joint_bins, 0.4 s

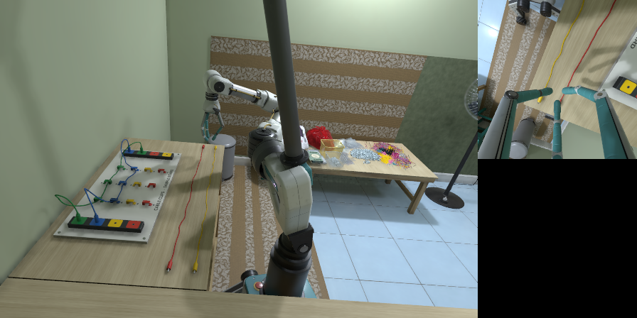R joints 106 128 -64 132 107 -107 27, 245 -577 98, 1 -2 -100, 94 -34 2, 23, tips 0 -18 200, 16 9 199, -15 9 199. Torso joints 141. Base. Camera 466 718 732, -25 -83 -49, -97 24 8

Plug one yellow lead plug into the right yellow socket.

105 139 119 131 124 158 123 34 128 128 128 128 128 128 128 128 128 128 128 128 128
